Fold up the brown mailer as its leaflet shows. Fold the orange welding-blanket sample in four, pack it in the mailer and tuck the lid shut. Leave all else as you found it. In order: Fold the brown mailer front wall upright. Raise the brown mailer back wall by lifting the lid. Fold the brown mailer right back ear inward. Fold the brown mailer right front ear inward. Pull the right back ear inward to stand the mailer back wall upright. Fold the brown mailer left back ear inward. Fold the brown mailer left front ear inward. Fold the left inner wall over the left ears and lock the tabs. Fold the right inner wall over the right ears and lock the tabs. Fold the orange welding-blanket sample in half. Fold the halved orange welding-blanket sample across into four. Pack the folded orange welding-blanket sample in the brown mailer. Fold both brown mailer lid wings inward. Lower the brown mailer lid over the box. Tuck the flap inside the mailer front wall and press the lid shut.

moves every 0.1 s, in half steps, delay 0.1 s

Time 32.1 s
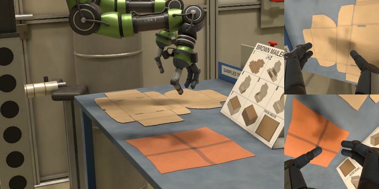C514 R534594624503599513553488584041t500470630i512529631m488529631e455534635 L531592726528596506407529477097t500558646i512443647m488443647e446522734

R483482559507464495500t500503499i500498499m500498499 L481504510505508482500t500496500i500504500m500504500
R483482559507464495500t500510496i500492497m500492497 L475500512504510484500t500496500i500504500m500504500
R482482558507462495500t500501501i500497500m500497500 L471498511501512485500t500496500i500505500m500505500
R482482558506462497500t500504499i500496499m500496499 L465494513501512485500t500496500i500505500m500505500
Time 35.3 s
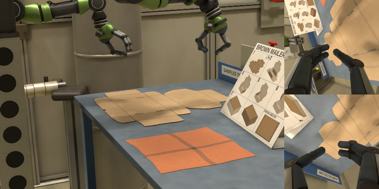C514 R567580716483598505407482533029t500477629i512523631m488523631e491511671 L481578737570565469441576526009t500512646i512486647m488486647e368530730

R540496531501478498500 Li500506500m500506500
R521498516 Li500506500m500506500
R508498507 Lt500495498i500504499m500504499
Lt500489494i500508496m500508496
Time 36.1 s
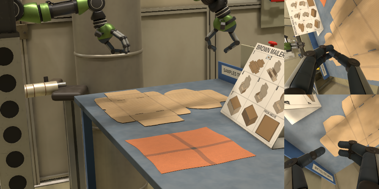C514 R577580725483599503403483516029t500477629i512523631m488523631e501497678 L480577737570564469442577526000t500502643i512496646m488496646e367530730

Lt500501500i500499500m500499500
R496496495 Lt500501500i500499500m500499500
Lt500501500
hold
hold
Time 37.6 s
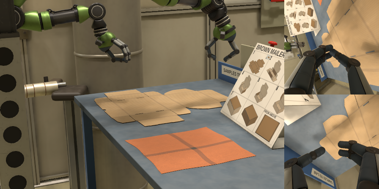C514 R576590724483598503403483516029t500477629i512523631m488523631e501506678 L480588737570564469442577526000t500503644i512495646m488495646e367539730

R497546496e504546502 L498548499e504552500
R499546497e504544502 L498548499e504550500
R496546498e504544502 L498548499t500499500e504552502
R498546499e504544502 L498548499i500501500m500501500e504552502
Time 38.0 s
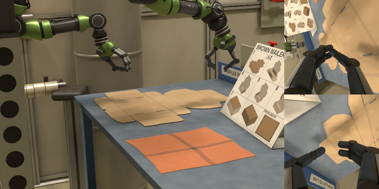C514 R576600724483598503403483516029t500477629i512523631m488523631e501515678 L480597737570564469442577526000t500503645i512495646m488495646e367547730

R498548499e504546502 L498548499e504552502
R498548499e504548502 L498548499e504552502
R496548498e502548501 L498550499t500500499e504552502
R496544498e502548501 L498548499e504552502
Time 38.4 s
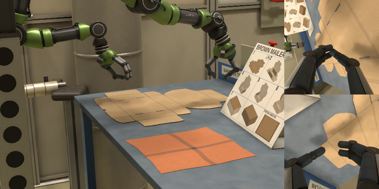C514 R576608724483598503403483516029t500477629i512523631m488523631e501524678 L480606738570564469442577526000t500503645i512495647m488495647e367556730

R496546498e502546501 L498548499e504550502
R498546499e504544502 L499546497t500499499e504550502
R497546496e502546501 L499544497t500498500i500502499m500502499e504552502
R499536497e499552497 L498538499e504552502
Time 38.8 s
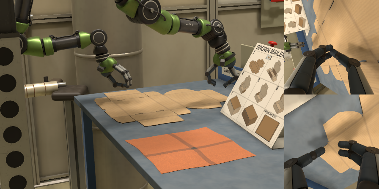C514 R576616724483599503403483516029t500477629i512523631m488523631e501532678 L480614738570564469442577526000t500504644i512495646m488495646e367565730

R497524496e497544496 L498526499e503540499
R496510498e498524499 Lt500499499i500501499m500501499
Re502504501
Lt500499500
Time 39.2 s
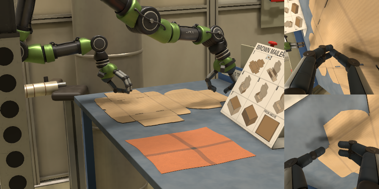C514 R577622724483599503403483516029t500477629i512523631m488523631e500541678 L480620738570564469442577526000t500503645i512495646m488495646e367572730

Lt500499500
L498500499
hold
L501500498501500503500
L508504498502500505500
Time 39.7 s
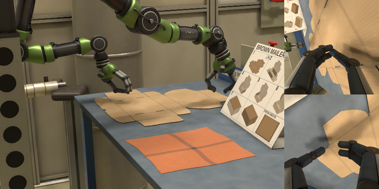C514 R576622724483599503403483516029t500477629i512523631m488523631e500541678 L480620737570564469442577526000t500503645i512495646m488495646e367572730

L519510499504500509500
L530516500506500515500
L537520500508500518500
L539522499510500519500
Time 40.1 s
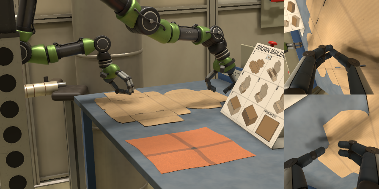C514 R576622724483599503403483516029t500477629i512523631m488523631e500541678 L483622737567568470438573527000t500503645i512495646m488495646e372574732

L539522499510500519500
L539522499509500521500
L537520500508500518500
L530516499506500515500
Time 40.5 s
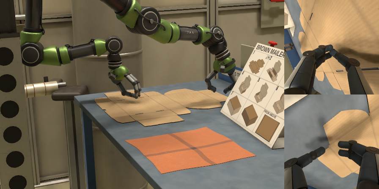C514 R576622724483599503403483516029t500477629i512523631m488523631e500541678 L490626738558577474430564531000t500503645i512495646m488495646e384576736

L519510499506500510500
L510504499
L503502499501500503500
L498500499
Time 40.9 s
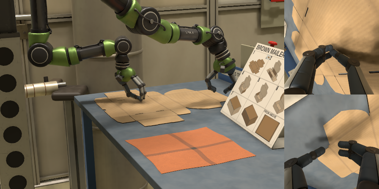C514 R576622724483599503403483516029t500477629i512523631m488523631e500541678 L494628738552582477425557533000t500503645i512495646m488495646e392577737

hold
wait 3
L498500499
L498502499
hold
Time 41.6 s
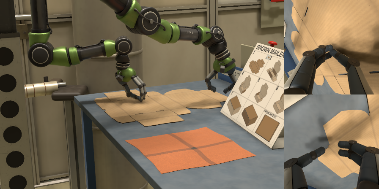C514 R576622724483599503403483516029t500477629i512523631m488523631e500541678 L494629738552582476425557533000t500503645i512495646m488495646e392577737

L498502499
L498502499
hold
L498502499
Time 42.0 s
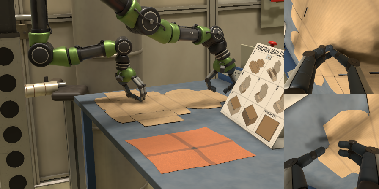C514 R576622724483599503403483516029t500477629i512523631m488523631e500541678 L494629738552582476425557533000t500503645i512495646m488495646e392577737

hold
L498502499
L498502499
L498502499
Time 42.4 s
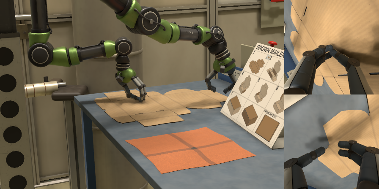C514 R576622724483599503403483516029t500477629i512523631m488523631e500541678 L494630738552582476425557533000t500503645i512495646m488495646e392577737

L498502499
L498502499
L498502499
hold
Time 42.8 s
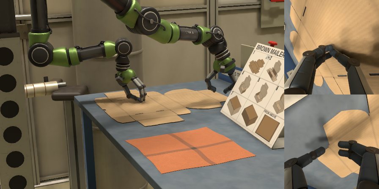C514 R576622724483599503403483516029t500477629i512523631m488523631e500541678 L494630738552582476425557533000t500503645i512495646m488495646e392577737

L501502498
L501504498
Lt500497499i500504499m500504499
L498498499t500489493i500511495m500511495
Lt500481488i500518491m500518491
Lt500481488
Lt500481487i500518490m500518490
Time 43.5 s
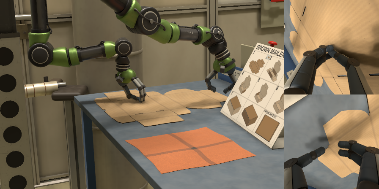C514 R576622724483599503403483516029t500477629i512523631m488523631e500541678 L494630738552582476425557533000t500500643i512497645m488497645e392577737

Lt500482488i500516491m500516491
Lt500483488i500515491m500515491
Lt500484489i500514492m500514492
L501500498t500490493i500509495m500509495
Lt500496497i500504498m500504498
L498502499t500502500i500499500m500499500
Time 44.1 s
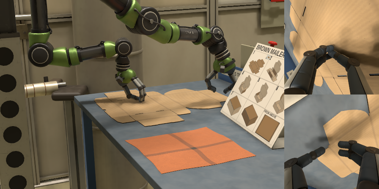C514 R576622724483599503403483516029t500477629i512523631m488523631e500541678 L494630738552582476425557533000t500500642i512497645m488497645e392577737

L498502499t500504501i500497501m500497501
Lt500504501i500497501m500497501
L498500499
hold
L498502499
Lt500497499i500504499m500504499
Lt500488493i500511495m500511495
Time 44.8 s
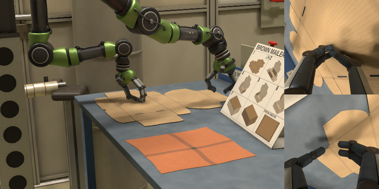C514 R576622724483599503403483516029t500477629i512523631m488523631e500541678 L494631738552582476425557533000t500503642i512494646m488494646e392577737

Lt500482488i500517491m500517491
Lt500486491i500512493m500512493
Lt500492496i500507497m500507497
Lt500499500i500501500m500501500
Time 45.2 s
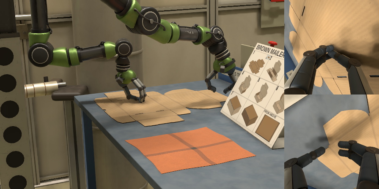C514 R576622724483599503403483516029t500477629i512523631m488523631e500541678 L494631738552582476425557533000t500500641i512497645m488497645e392577737

L498500499t500505503i500496502m500496502
Li500496502
L498502499t500502502i500498501m500498501
Lt500501501i500502499m500502499
Lt500499500i500504498m500503498
L500504500t500499500i500505498m500505498
Lt500498501i500504499m500503499
L498498499t500499501i500503499
Lt500499501
Lt500501501
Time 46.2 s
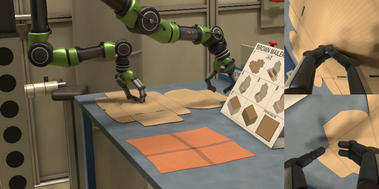C514 R576622724483599503403483516029t500477629i512523631m488523631e500541678 L494631738552582476425557533000t500500642i512494646m488494646e392577737

Lt500499500i500504498m500504498
Li500505498m500506498
Lt500498499i500506497
Lt500497499m500507498
L500502500t500499500i500504498m500504498
Lt500499501i500503499m500503499
L500504500
hold
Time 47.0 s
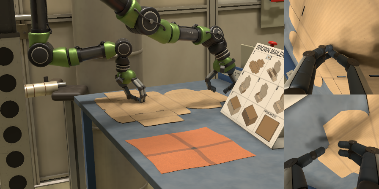C514 R576622724483599503403483516029t500477629i512523631m488523631e500541678 L494631738552582476425557533000t500500643i512495646m488495646e392577737

L501506498t500499500m500504498
hold
L499504497
L495504497
L489504494
L482504492
L475504488i500505498
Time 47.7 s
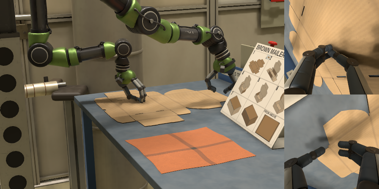C514 R576622724483599503403483516029t500477629i512523631m488523631e500541678 L494631738552582477425557533000t500498643i512493647m488494647e391577737

L473504487
L472504489
L474504490
L480504491
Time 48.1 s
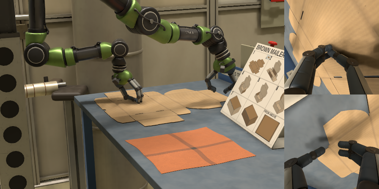C514 R576622724483599503403483516029t500477629i512523631m488523631e500541678 L490631736553582477425558533000t500498643i512493647m488493647e388577737

L485504494
L489504494
hold
L495504497
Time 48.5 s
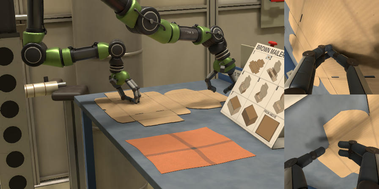C514 R576622724483599503403483516029t500477629i512523631m488523631e500541678 L488631735553582477425558533000t500498643i512493647m488493647e385576736

hold
hold
R486498497502506501500 L492492498
R472498494501514503500 L487478499502498501500
R452496492503522504500 L480466498500492500500t500503501i500503499m500503499
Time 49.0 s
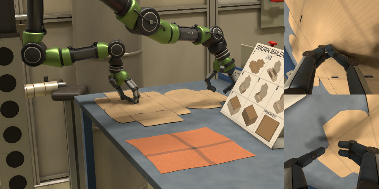C514 R575622724483598503403482517029t500477629i512523631m488523631e500541677 L487631735552582476425557533000t500499643i512494647m488494647e385576736

R441494491503528504500 L474460497500486500500i500503499m500503499
R433494488503532506500 L464468494500480500500t500501500i500504498m500504498
R432496487503534506500 L461476492500474500500t500499500i500505498m500505498
R432496487503534506500 L456484492500470500500t500498499m500505498
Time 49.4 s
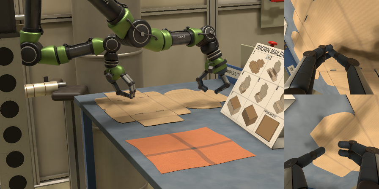C514 R566622723481598508408479533029t500477629i512523631m488523631e492551674 L482625735554582482422557527000t500500643i512495647m488495647e381576736

R433498488503532506500 L456486492500468500500t500497498i500506497m500506497
R433496488503532506500 L455486491500468500500t500499499i500504498m500504498
R432496490502532508500 L456486489500468500500t500503501i500501499m500501499
R432496490502534508500 L456486489500468500500t500502501
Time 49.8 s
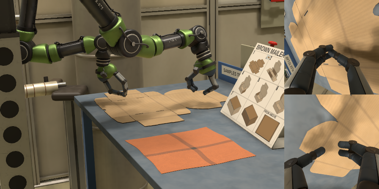C514 R555621721480597514416476548029t500477629i512523631m488523631e483559669 L476623734556582491419557513000t500500643i512495646m488495646e373574738

R432498490502534508500 L457486490500468500500t500502501
R432498487503534506500 L456488492500468500500
R431498489503532506500 L456488492500468500500
R425502491503530506500 L455488491500468500500
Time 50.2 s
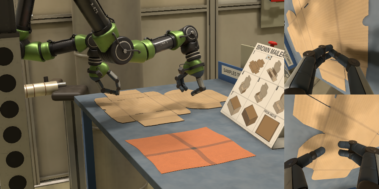C514 R542621719480596520430472566029t500477629i512523631m488523631e476565665 L467620732557582504418557495000t500501643i512495646m488495646e366572741

R421506493504528505500 L456486489500468500500
R417510493503528504500 L456486489500468500500
R414512494503528504500 L457486490500470500500
R411514496501528503500 L465490492500474500500t500502501m500501500
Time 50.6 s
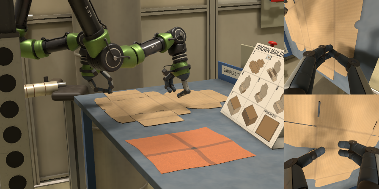C514 R528622718482595526444469577029t500477629i512523631m488523631e467570660 L460618731555582515421557479000t500501643i512495646m488495646e360569746

R411514496504528502500 L473492494500482500500
R411514496504526502500 L484496496500490500500
R413514496504526502500 Li500501499
R427512496501522503500
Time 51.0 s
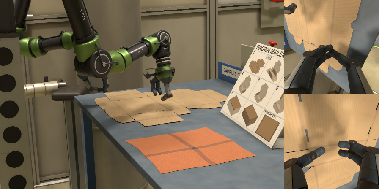C514 R513624718486594530458467584029t500477629i512523631m488523631e457574654 L455617730553582521423557471000t500502643i512495646m488495647e358567750

R445510497501516503500 Lm500500499
R467504498
hold
Li500501500
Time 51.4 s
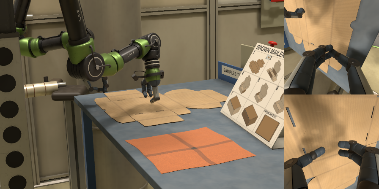C514 R504626718488594532466466588029t500477629i512523631m488523631e451575649 L455617730553582521423557471000t500501643i512495646m488494646e358567750

R498500499500500500500 Li500501500
Lt500502501i500501500
Li500500499
L498498499
hold
hold
L499498497t500503501
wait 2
L498498499
hold
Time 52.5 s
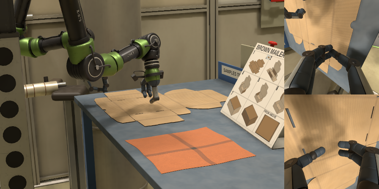C514 R504626718488594532466466588029t500477629i512523631m488523631e451575649 L455616730553582521423557471000t500502643i512494646m488494646e358567750

hold
Lt500506502i500497501m500497501
Lt500520507i500481506m500481506
Lt500543509i500467508m500455507
Lt500561502i500448503m500447503
Li500447496m500449496
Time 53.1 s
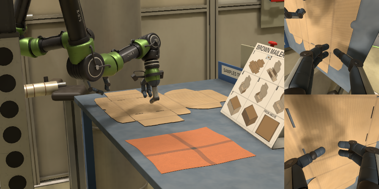C514 R504626718488594532466466588029t500477629i512523631m488523631e451575649 L455616730553582521423557471011t500513647i512485649m488485650e358567750

Lt500531494
Lt500517495i500479494m500482494
Lm500493497
hold
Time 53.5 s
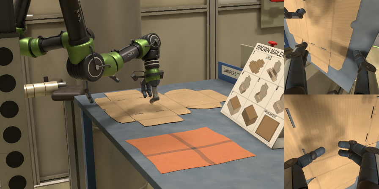C514 R504626718488594532466466588029t500477629i512523631m488523631e451575649 L455616730553582521423557471125t500570647i512428648m488428648e358567750

R499500497 Lt500492499i500508499m500508499
R499504497 L496500498t500488500i500512500m500512500
R499508497 L496502498t500489499
R498512499 Lt500489499i500510499m500510499
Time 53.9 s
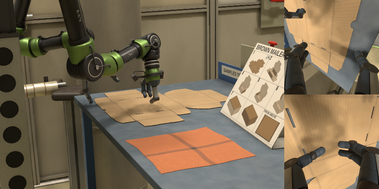C514 R504626718488594532466466588029t500477629i512523631m488523631e451576649 L455616730553582521423557471123t500571646i512431647m488431648e358567750

R498514499 L499502497t500489500i500511500m500510500
R500516500 L499502497t500487500i500511499m500510499
R498514499 L499502497t500487500i500512500m500511500
R498512499 L498502499t500488497i500512498m500511499
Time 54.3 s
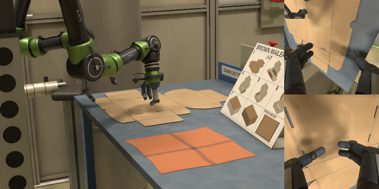C514 R504628718488594532466466588029t500477629i512523631m488523631e450576649 L455617730553582521423557471095t500556645i512444647m488444647e357567750

R498510499 L498502499t500488491i500513493m500512494
R498508499 L498502499t500486485i500513488m500512490
R498506499 L498502499t500488487i500512486m500513485
R499504497 L498502499t500489492i500510490m500511489
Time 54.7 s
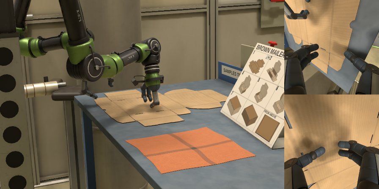C514 R504631718488594532466466588029t500477629i512523631m488523631e450576649 L455617730553582521423557471064t500541640i512460643m488458644e357567750

R499504497 L498502499t500490497i500510495m500510493
R499504497 L498502499t500500499i500500499m500500498
L498502499t500494497i500505498m500505498
R498504499 L496502498t500497500i500504500m500504500
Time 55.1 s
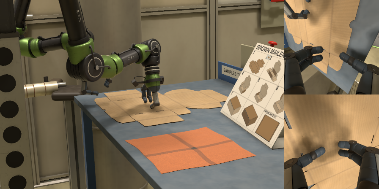C514 R504632718488594532466466588029t500477629i512523631m488523631e450576649 L455618730553582521423557471037t500527630i512473631m488472631e357567750

L499502497
R498504499 L499502497t500500501i500501500m500500501
Rt500498501 L499502497t500493497i500505498m500505498
R497504501 L498502499t500499500i500501500m500502500
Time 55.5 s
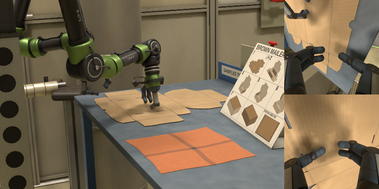C514 R504632718488594531466466588028t500478629i512523631m488523631e450576649 L455618730553582521423557471031t500524630i512476631m488475631e357567751

Rt500498502 L498502499t500496498i500503499m500503499
Rt500497502 L498502499t500503502i500499501m500500501
L498504499
hold
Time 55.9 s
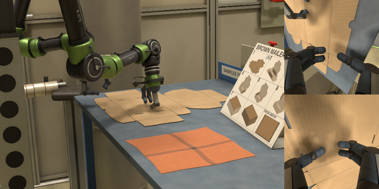C514 R504632718488594531466466588028t500478628i512523631m488523631e450576649 L455619730553582521423557471025t500521628i512479630m488478630e357567751

Rt500497503 L498504499
L498506499
L496510498
Rt500496503 L496512498
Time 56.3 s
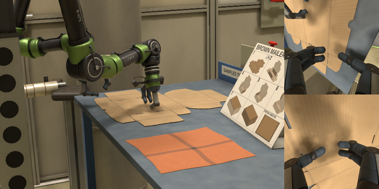C514 R504632718488594531466466588028t500477629i512523631m488523631e450576649 L455620730553582521423557471029t500523630i512478630m488477631e357567751

L496514498
L498514499
L498514499
L498512499
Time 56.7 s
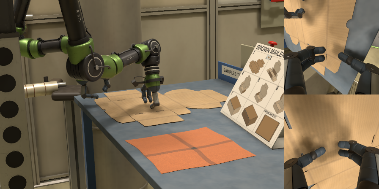C514 R504632718488594531466466588028t500477629i512523631m488523631e450576649 L454622730553582521423557471029t500524630i512478630m488477631e357567751

R498506499t500496503 L496512498
L496512498
Rt500495503 L498512499
L498512499
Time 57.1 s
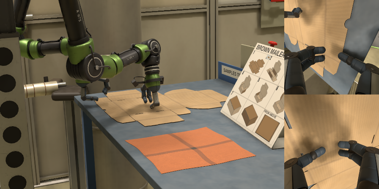C514 R504632718488594531466466588028t500477629i512523631m488523631e450576649 L454624730553582521423557471029t500524630i512478630m488477631e357567752

L498512499
L496514498
L496514498
L496514498
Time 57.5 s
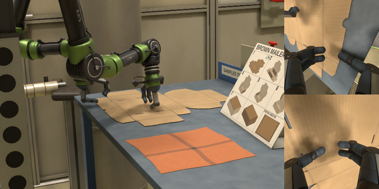C514 R504632718488594531466466588028t500477629i512523631m488523631e450576649 L454627730553582521423557471029t500524630i512478630m488477631e356567752

Rt500494502 L498510499
hold
hold
hold
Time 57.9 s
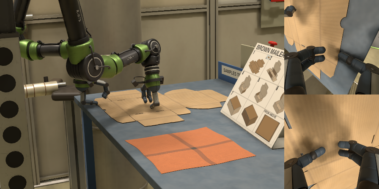C514 R504632718488594531466466588029t500477629i512523631m488523631e450576649 L453629730553582521423557471029t500524630i512478630m488477631e356566752

hold
hold
Rt500494503 L501500498
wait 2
L501502498498500504500
L501504498495500509500
Rt500494504 L501506498494500515500
